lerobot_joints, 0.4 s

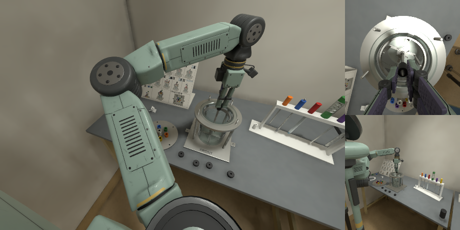R joints -56 113 73 101 64 101 19, 684 -2 1025, 0 0 -100, -94 -35 0, 15. Torso joints 619. Base. Head 22 45. Camera 232 30 1351, 66 26 -70, 37 -93 0
{"j1.pos": -55.6, "j2.pos": 112.8, "j3.pos": 73.1, "j4.pos": 100.6, "j5.pos": 63.8, "j6.pos": 100.9, "j7.pos": 18.6, "grip.pos": 13, "t1.pos": 618.8, "forward.pos": 0.0, "left.pos": 0.0, "turn_left.pos": 0.0, "pan.pos": 21.7, "tilt.pos": 44.6}

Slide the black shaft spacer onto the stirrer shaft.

{"j1.pos": -56.6, "j2.pos": 107.8, "j3.pos": 78.8, "j4.pos": 106.9, "j5.pos": 69.4, "j6.pos": 94.8, "j7.pos": 16.5, "grip.pos": 0, "t1.pos": 618.8, "forward.pos": -0.1, "left.pos": -0.1, "turn_left.pos": 0.0, "pan.pos": 21.7, "tilt.pos": 44.6}
